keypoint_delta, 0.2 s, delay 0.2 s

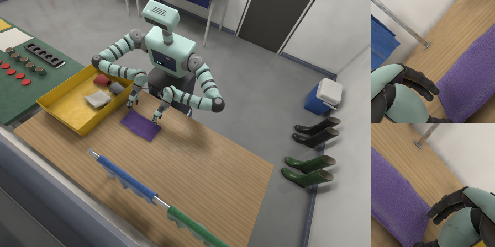R -255 952 701, -7 99 -11, -52 -13 -84, 38, tips 13 14 104, 18 65 105, 3 65 105. L -88 953 599, -7 99 -11, 52 13 85, 37, tips 12 -14 105, 18 -64 105, 4 -65 105. Base. Camera 1832, 8 85 52, 100 -10 0

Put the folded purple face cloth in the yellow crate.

R497490487500500514509503499t500499500i500501500m500501500 L513484481507499512501502504t500502500i500499500m500500500 B500500500
